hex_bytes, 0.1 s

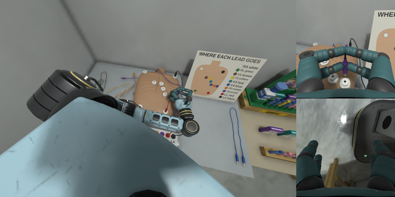R 156 930 -329, -3 100 -4, -80 0 60, 112, tips 19 -66 131, 19 66 131, -19 66 131, -19 -66 131. L 169 471 316, -6 3 100, 100 1 6, 0, tips 19 5 108, 19 -6 108, -19 -11 107, -19 10 107. Base. Head 40 62. Camera 1439, 0 88 47, 100 0 0

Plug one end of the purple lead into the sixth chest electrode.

8008008008008008000008008008008008008008008008008008008007FA7FB803800800800FEB800800800800800800800800800800800800800800800800800
